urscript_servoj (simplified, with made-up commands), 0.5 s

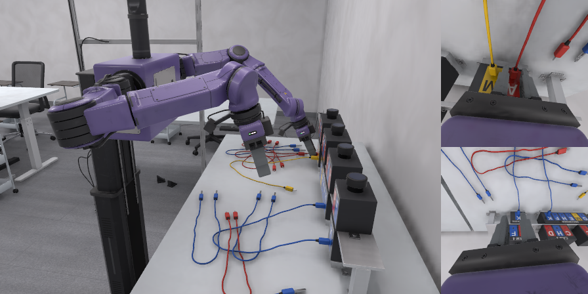R joints 98 81 93 110 -58 -101 47, 505 -376 1114, 28 7 -96, -24 97 0, 26. L joints 103 35 44 79 -82 -41 60, 662 271 907, 44 0 -90, 0 100 0, 26. Torso joints 824. Base. Camera 561 -1085 1446, -20 91 -37, 98 21 -1
right: servoj([1.7146, 1.4070, 1.6248, 1.9173, -1.0204, -1.7600, 0.8165])
right: rq_move(185)
left: servoj([1.7960, 0.6188, 0.7641, 1.3714, -1.4311, -0.7125, 1.0406])
left: rq_move(185)
set_torso([0.824])
set_base([0.000, 0.000, 0.0000])

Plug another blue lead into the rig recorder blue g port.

right: servoj([1.7152, 1.4071, 1.6250, 1.9194, -1.0204, -1.7609, 0.8188])
left: servoj([1.9580, 0.7584, 0.6896, 1.5840, -1.4816, -0.7675, 1.1405])
set_base([0.000, 0.000, -0.0001])
